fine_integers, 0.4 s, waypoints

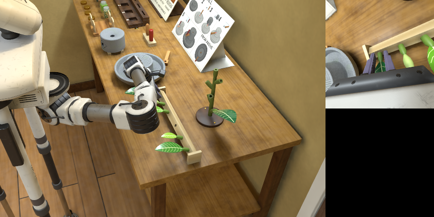R 652 194 62, 48 18 -86, -2 -98 -22, 24. Base. Camera 416 -1002 1088, 16 72 -68, 98 -21 1
65168,19425,6209,-28433,1010,-7170,2355,0,0,0

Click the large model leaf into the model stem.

65173,19507,5804,-28424,1007,-7175,0,-4,-5,-3
